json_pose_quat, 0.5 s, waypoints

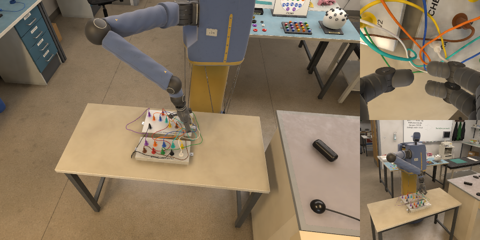R 585 -191 112, -4 24 -97, -99 -17 0, 16, tips 0 -20 159, 15 18 160, -15 18 160. Base. Camera 1490 -229 1249, -64 -1 -77, -1 100 0
{"arm": {"position": [0.585, -0.191, 0.112], "rotation": [0.079, -0.759, 0.640, 0.095], "gripper": 0.016, "thumb": [0.000, -0.020, 0.159], "index": [0.015, 0.018, 0.160], "middle": [-0.015, 0.018, 0.160]}, "base": [0.000, 0.000, 0.000]}

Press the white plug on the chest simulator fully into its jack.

{"arm": {"position": [0.584, -0.191, 0.098], "rotation": [0.080, -0.758, 0.641, 0.093], "middle": [-0.015, 0.019, 0.160]}}
